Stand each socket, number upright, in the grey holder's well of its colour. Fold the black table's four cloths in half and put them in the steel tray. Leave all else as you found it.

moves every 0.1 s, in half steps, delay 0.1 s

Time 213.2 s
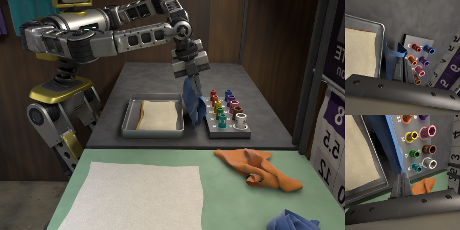C524 R523595496529596501596471502002e436554490 L522595541529596501596471502002e490534611

R466510498500500498500 L468510500
R464506498e462502466 L464506500
R464504500 L462506500
R464504500 L462506502
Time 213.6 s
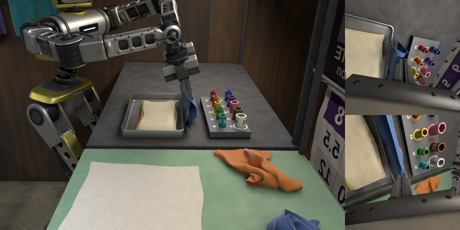C524 R515597496530595501595470502002e429556483 L514597541530595500595470502002e490533611

R464504500500500500500 L464504502
R464504498 L466504500500500498500
R466504498 L466506500
R472504499500500500500 L472506499
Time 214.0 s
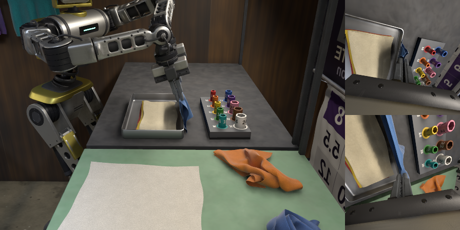C524 R507598496531595501595469502002e422557478 L506598541531595500595469502002e489532612

R478504499 L478504501
R484502499 L484502501
R490500498 L490500500
L496500500
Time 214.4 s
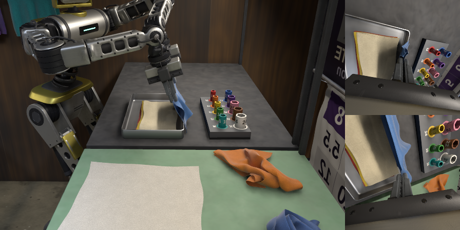C524 R503599496531595501595469502002e418558475 L502599541531595500595469502002e489531611

hold
hold
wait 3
R494504500500500498500 L494504500
R486508499 L486510501502500498500
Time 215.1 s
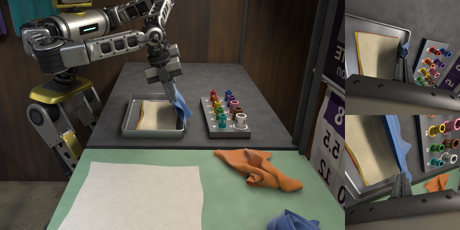C524 R503599496531595501595469502002e418558475 L502599541531595500595469502002e489531611

R480512499498500496500 L480514501
R476516499 L476516501502500496500e494492490
R474518499500502498500 L474518501
R472518497502502496500 L472516499500500496500
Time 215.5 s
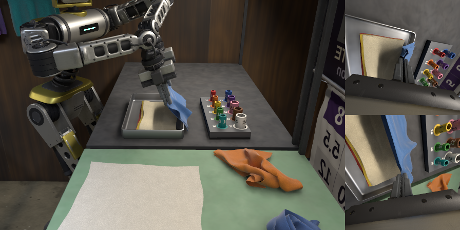C524 R498602496533594500594467502002e413560472 L497602541533594501594467502002e488531609

R472518499500500496500 L474518501
R474516499 L474516501502500498500
R474518499500500498500 L474518501502500496500
R474518497500500496500 L474518499
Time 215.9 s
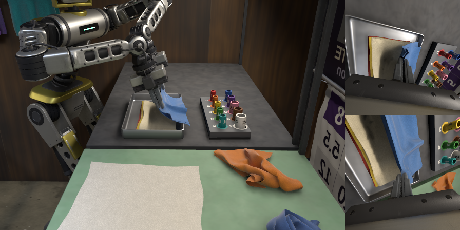C524 R492606496535594500594465502002e406562470 L491606541535594501594465502002e487531607

R474518499500500496500 L472518499500500498500
R474520499 L474518501500500496500
R476520499500500496500 L476520501
R476520499 L476520499502500496500
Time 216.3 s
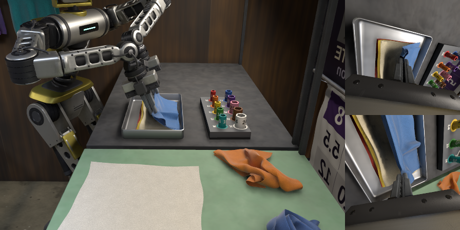C524 R486610496538593500593462502002e400564468 L485610540538593501593462502002e485531604

R478520499500500496500 L476520501502500496500
R478518499500500496500 L478520501500500496500
R480518499502500496500 L480518501500500496500
R484516499500500496500 L484516501
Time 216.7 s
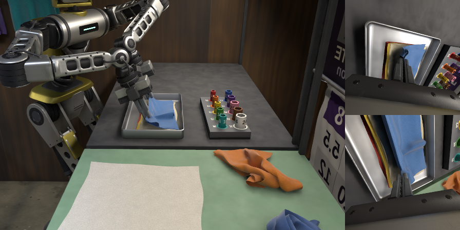C524 R481614496540591501591460502002e393565466 L480614540540592501591460502002e483533600

R488514499 L488514501502500498500
R490510498500500498500 L490510500500500498500
R492506498 L492506500500500498500
L494504500
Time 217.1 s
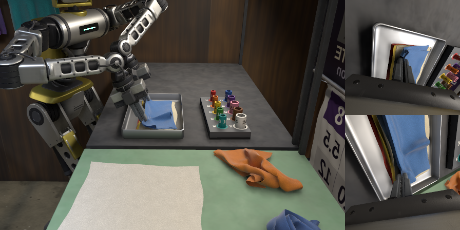C524 R478617495542591501591458502002e389566466 L477617540542591501591458502002e482534598

R498502500
hold
L500500502
R500500498
hold
R500500498500500500514 L500500500500500500514
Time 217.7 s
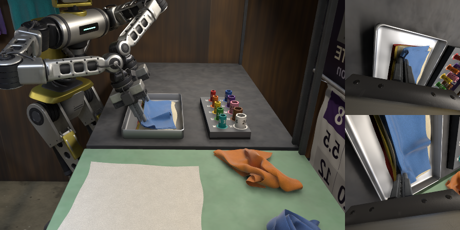C524 R478617495542591501591458502002e389566466 L477617540542591501591458502002e482534597

hold
hold
hold
hold
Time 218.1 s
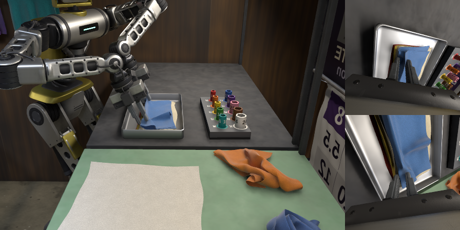C524 R478617495542591501591458502016e389566466 L477617540542591501591458502016e482534597

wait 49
R496498500 L496498500
R490498500 L490496500
R484494501 L484494501
R482490501 L482490499
